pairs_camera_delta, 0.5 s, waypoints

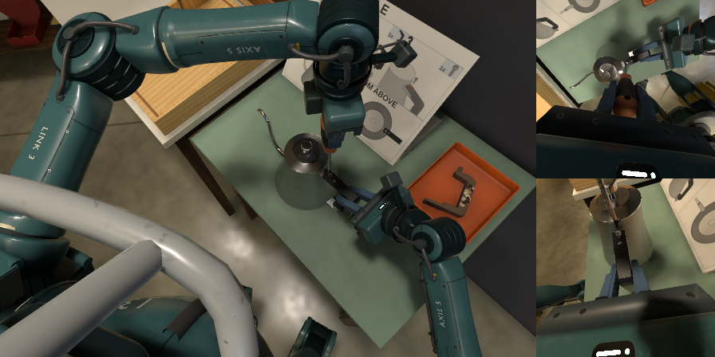R 167 37 687, -47 -27 84, 73 -65 19, 22. L 105 -77 532, 11 39 91, 9 91 -40, 31. Base. Camera 782, -11 -39 -91

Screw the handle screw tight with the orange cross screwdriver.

R: position x=+0 y=+0 z=+0 rotation rx=+0.0 ry=+0.0 rz=+0.1 grip=-21 | L: position x=+4 y=+2 z=-2 rotation rx=-7.4 ry=-26.7 rz=-62.0 grip=-30 | base forward=+0 left=+0 turn_left=+0.0
